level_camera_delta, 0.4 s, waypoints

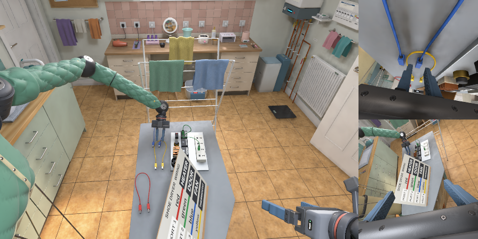R 262 478 260, -32 64 70, 94 31 14, 110. L -118 949 968, -5 75 -66, 100 0 -8, 26. Base. Camera 1837, 0 63 78, 100 -1 0

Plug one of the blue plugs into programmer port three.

R500500500 L499519496500500500500 B500500500
